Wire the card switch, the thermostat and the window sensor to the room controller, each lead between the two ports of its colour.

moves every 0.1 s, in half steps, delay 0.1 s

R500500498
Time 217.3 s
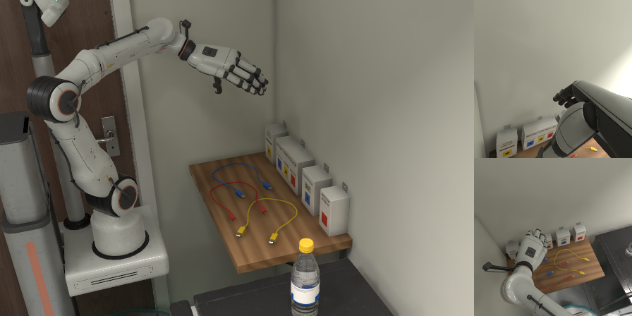C528 R499649640540587529587474458136t521485675i530648677m506649678r482650673l460647646e387616544

Ri499500500m500498500
Ri497500500m500473498r500485502l500497502
Ri494500500m501437479r501441491l502469509
Ri493500499m502425446r502417458l509424494
Rm503449440r503434425l510416453
Rm502480460r501474440l505452435
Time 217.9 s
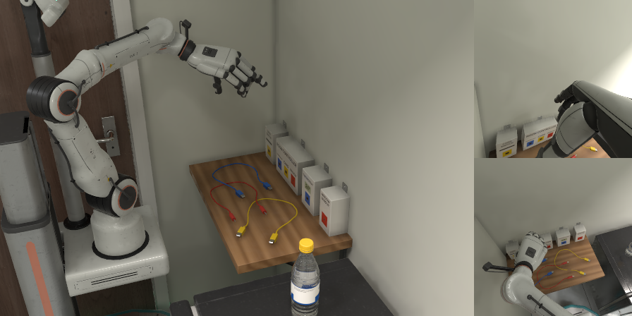C528 R499649640540587529587474458100t521484675i522644678m508566626r484561626l468566634e387616544

Rm501496486r501495474l502489452
Rm500499492r501500497l500501485
Rm500500494r501500497l501500497
R500496498r501500497l501500497
R500486498r500500497l500501496e500488500
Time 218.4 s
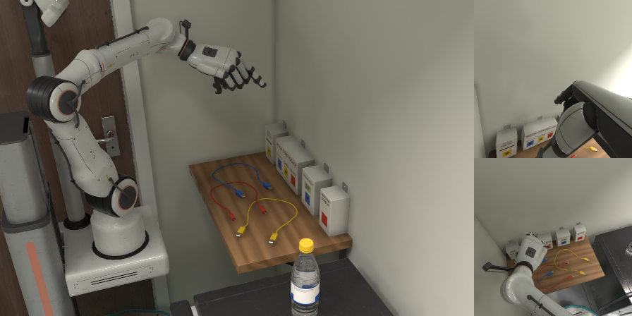C528 R499649640540587529587474458097t521484675i522643678m509562606r486557597l470555587e387616544

R500474500r500500497l500500498e500474500
R500464500l500500499e500462500
R500456498r500500498e500458500
R500446498e500458502
R500448498e500458502
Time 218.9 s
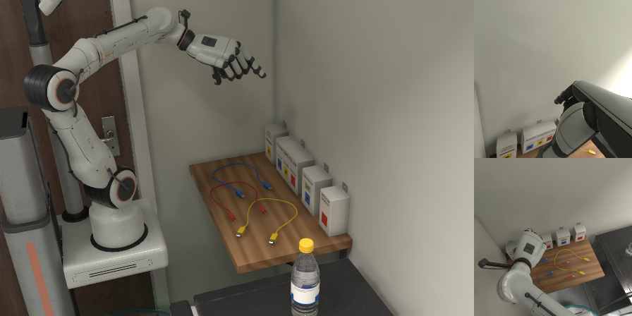C528 R499638640540587529587474458097t521484675i522643678m509562606r486557594l470555585e387607544

R500458498e500458500
R500460498e500458500
R500458498e500458500
R500458500e500458500
R500456500e500458500
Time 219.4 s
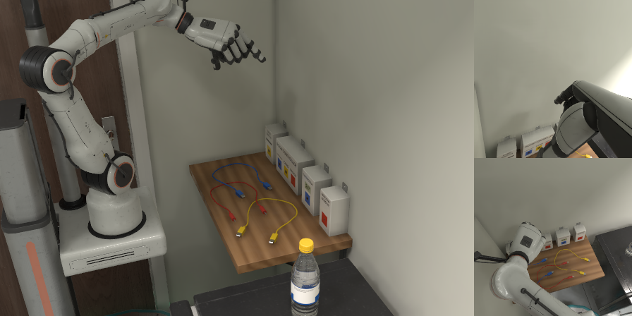C528 R498626640540587529587474458097t521484675i522643678m509562606r486557594l470555585e387595544

R500458498e500458500
R500458498e500458500
R502458498e500458500
R502456498e500458500
R500460498e500458500
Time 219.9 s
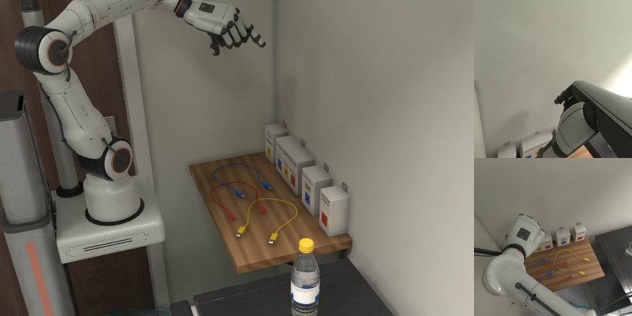C528 R499615640540587529587474458097t521484675i522643678m509562606r486557594l470555585e387584544

R500460498e500458500
R500460498e500458500
R500464498e500458498
R500478498e500468498
Re500484500
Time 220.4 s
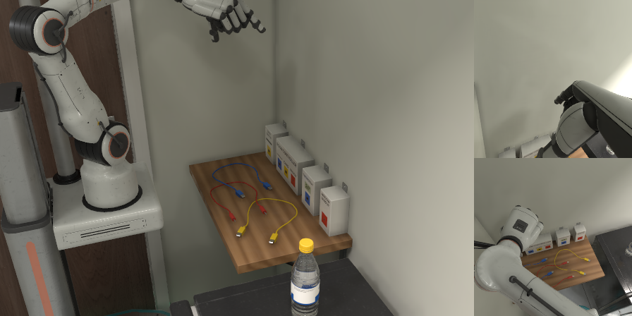C528 R499606640540587529587474458097t521484675i522643678m509562606r486557594l470555585e387573544

R500498500
hold
hold
hold
hold
B493496500
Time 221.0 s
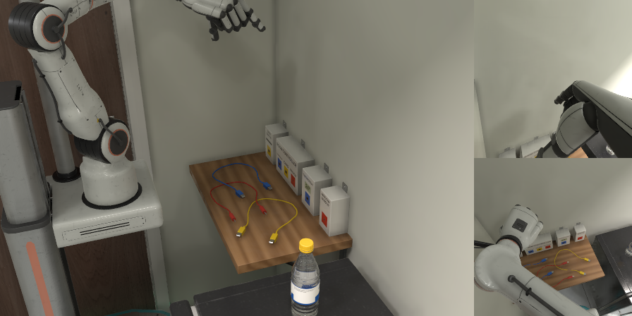C528 R499606640540587529587474458097t521484675i522643678m509562606r486557594l470555585e387572544

B481490500
B467483500
B457477500
B452474500
B452474500
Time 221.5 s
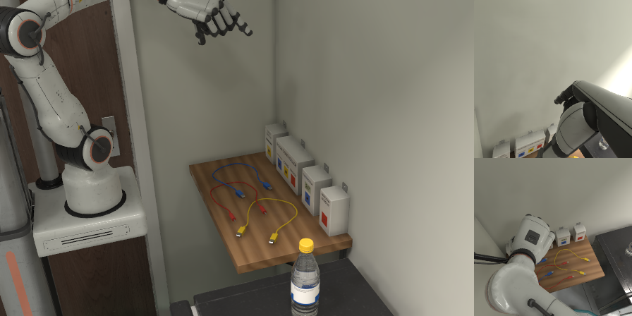C528 R484605626540587529587474458097t521484675i522643678m509562606r486557594l470555585e373572529

B458477500
B469483500
B482490500
hold
hold
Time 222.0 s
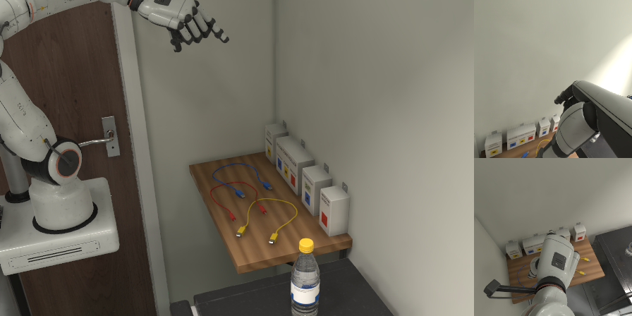C528 R472605614540587530587474458097t521484675i522643678m509562606r486557594l470555585e361572518

hold
hold
hold
hold
hold
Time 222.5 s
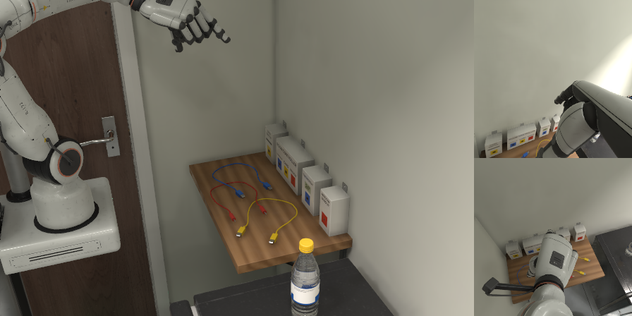C528 R473605614540587529587474458097t521484675i522643678m509562606r486557594l470555585e362572518

R508512503498494504500t500502501i500499500
R517526510493488505500t500507501i500494500
R526544517491482509500t500511501i500492499
R532558522489476511500t500513501i500492499
R537570526491470511500i500491500
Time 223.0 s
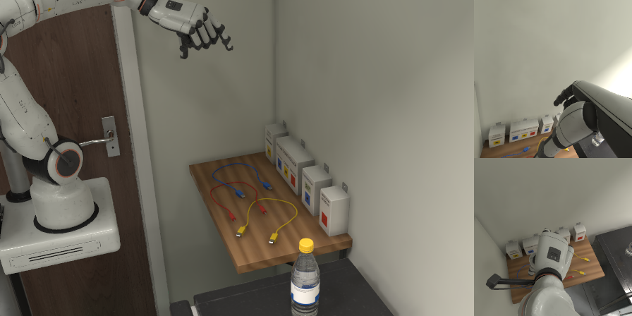C528 R477613617532590528592477469084t521493677i522634678m509562606r486557594l470555585e362571521

R539578529491466511500i500488500
R539584529493464509500t500504498i500488500
R539588531495464507500t500509500i500489500
R537592528496464504500t500511500i500488493
R537594528496464500500t500512500i500488487
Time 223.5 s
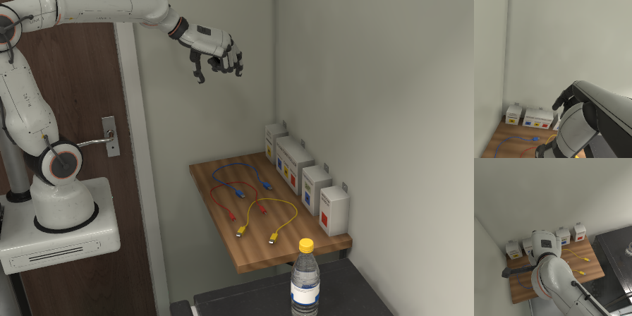C528 R486636626513595527599486502061t522506677i522616678m509562606r486557594l470555585e366568533

R536594524499466494500t499510500i501489480
R534594522499468492500t500509498i502490486
R530586516497474488500t500509492i502490493
R527582513497478488500t501511484i501490499
R523574511496482485500t501510481i500495500
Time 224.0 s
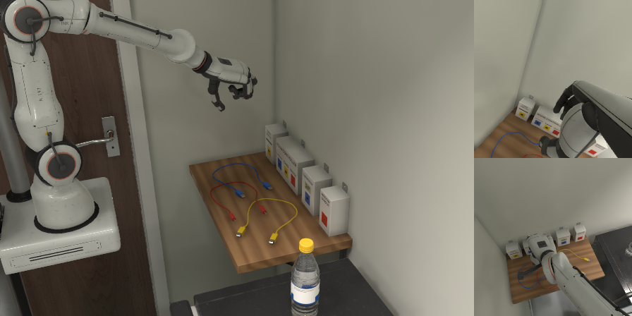C528 R495663632511596526592481534030t522526668i524594657m509562606r486557594l470555585e381567546

R526572503494486485500t501511487i500496500
R524568503494488485500t501510494
R518554502493490487500t501508498
R510540499493494489500t501505499
R508530497493498491500t500500499i500498499
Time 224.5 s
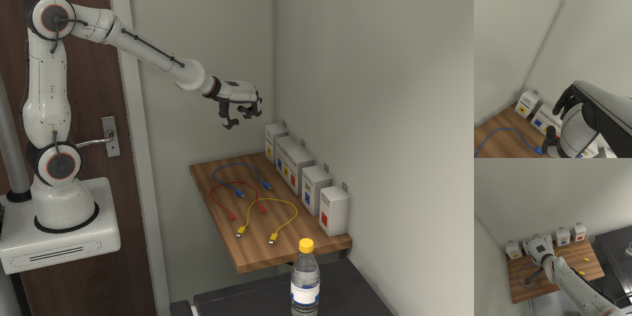C528 R501678634518596521586474545015t524540655i524591657m509562606r486557594l470555585e391568553

R508526497493500491500t501506497i502491496m500500497r500501497l501501498
R508528497493498491500t500501501i500500499m500501500r499500500l501500500
R508528497493498493500t500501501i499503501m500500501r500500501
R512538497489496491500l500500501
R521556494482496484500
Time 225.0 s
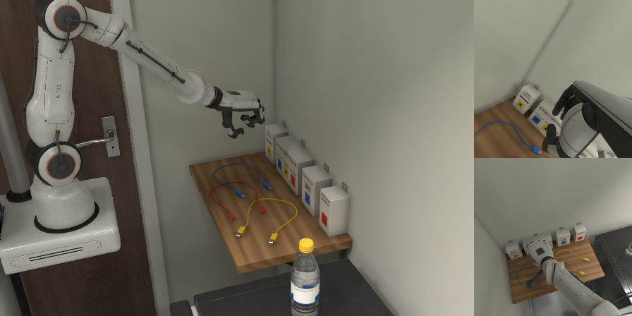C528 R504686633525596515583471548012t524543654i525590656m509562605r486557594l470555585e396569556

R525574491474496479500
R527574491468498478500
R527566489466500480500
R523556489466500482500
R521550488466502482500
